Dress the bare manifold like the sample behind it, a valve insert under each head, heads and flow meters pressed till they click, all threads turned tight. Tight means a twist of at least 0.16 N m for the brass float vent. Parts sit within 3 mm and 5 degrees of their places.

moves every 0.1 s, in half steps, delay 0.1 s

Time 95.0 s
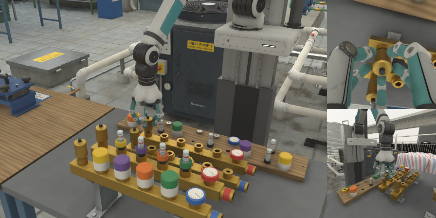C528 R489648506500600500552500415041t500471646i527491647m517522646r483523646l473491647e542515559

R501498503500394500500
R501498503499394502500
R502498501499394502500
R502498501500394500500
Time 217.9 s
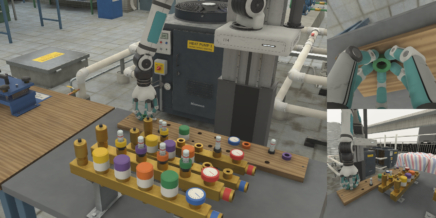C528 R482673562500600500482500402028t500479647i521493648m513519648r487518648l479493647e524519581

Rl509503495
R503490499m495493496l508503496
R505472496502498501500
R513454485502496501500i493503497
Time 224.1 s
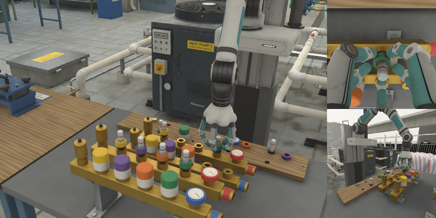C528 R549649474500600500513500401041t500472646i527491647m517523647r484523647l474491647e572512542

R504410505l499500500
R516402509
R530406516
R552422524
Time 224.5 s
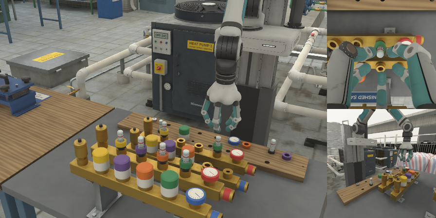C528 R552629475500600500514500401041t500472646i527491647m517523647r484523647l473491647e576500551

R572444530
R586474538
R591498541
R589520540
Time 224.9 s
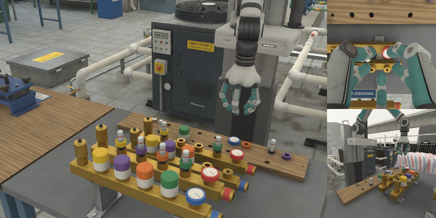C528 R570622483499600500513500401041t500472646i527491647m517523647r484523647l473491647e585491558

R586532538
R584542537
R580550536
R575560535
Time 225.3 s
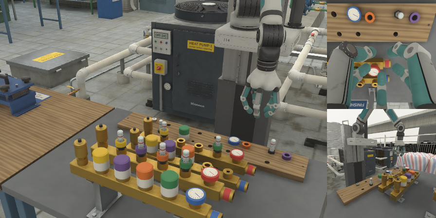C528 R588631490499600500513500401041t500472646i527491647m517523647r484523647l473491647e592491557

R570564532
R559568527
R546566522
R529556515
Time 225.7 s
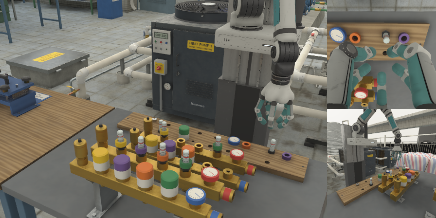C528 R602646495499600500514500401041t500472646i527491647m517523647r484523647l473491647e599497550

R515542510
R505522506
R501506503
hold
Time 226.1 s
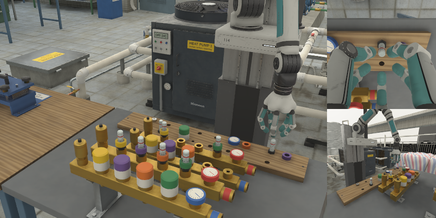C528 R604653496500600500514500401041t500472646i527491647m517523647r484523647l473491647e600501547

hold
R499506502t500501500i498501500m499498500r501498500l502501500
R499516502t500504500i495502500m497496500r503495500l505502500
R498522503m497496500
R498524503500502500500t500504500i495502500m497496500r503496500l505502500
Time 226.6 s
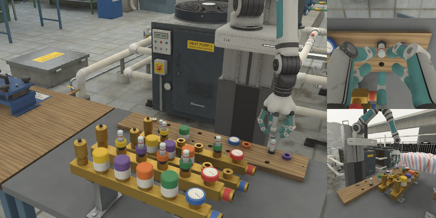C528 R604655496500600500514500401036t500474646i524492647m515521647r485521647l475492647e600503545

R499532502t500501500i498500499m499499499r501498499l502500499
R501542503t500504498i494502497m496495497r504494497l506502497
R499546504t500501500i499500500m499499500r501499500l501500500
R499542502m500499500r500499500
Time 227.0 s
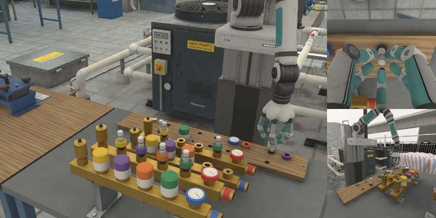C528 R604663496500600500513500401026t500477646i519494645m512517645r488516645l480494645e600509540

R498532503t500502500i497501499m498497499r502497499l503501499
R499520504t500507497i491503495m494492495r506492495l509503495
R501508503t500499500i501500500m501501500r499501500l499500500
Rt500501500i499500500m499500500r501500500l501500500
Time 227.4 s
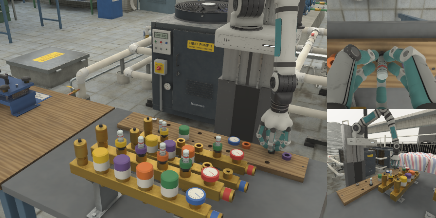C528 R604670496500600500513500401017t500481645i515495643m509513643r491512644l485495643e601513537

R499498502t500497502i506498503m504505503r496506503l494498503
Rm502503502
Ri502500502m501502502r499501502l498499502
Rt500504501i497501501m498498501r502497501l503501501
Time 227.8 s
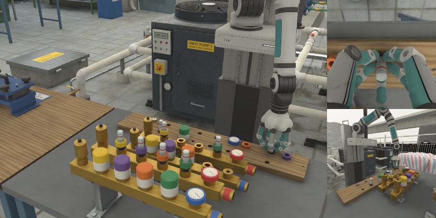C528 R604670496500600500513500401026t500479646i520493646m512517646r488517646l480494646e601513537

hold
Rt500505500i495502500m497496500r503495500l505502500
Rt500506500i494502500m497495500r503495500l505502500
Rt500506500r503495500l505502500
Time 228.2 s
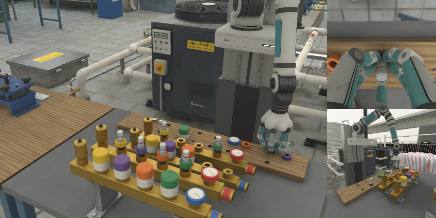C528 R604670496500600500513500401017t500483647i516495647m510514647r491513647l484495647e601513537

Rt500506500i494502500m497495500r504495500l505502500
Rt500500499i499500499m499499499r501499499
Rt500505497i493502496m496495497r504494496l506501497
Rt500508495i489503493m494491494r507490493l510503494
